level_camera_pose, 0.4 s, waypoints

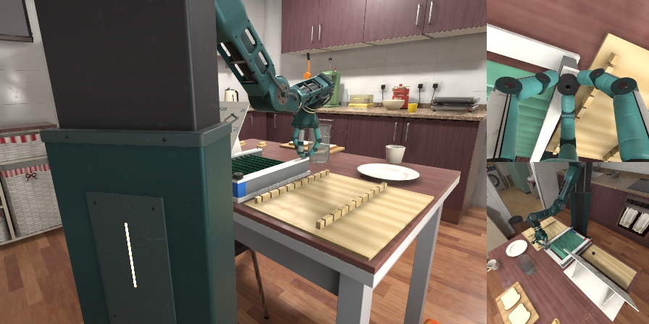R 218 233 976, 1 100 -1, 54 -1 -84, 28, tips 0 -23 152, 19 11 153, -19 11 152. Base. Camera 322, -1 26 97, 100 2 0
R555558494501600499554499416028t500500500i500500500m500500500 B500500500

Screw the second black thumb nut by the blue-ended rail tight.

R555558494500600500593500463009t500504500i495497499m504498499
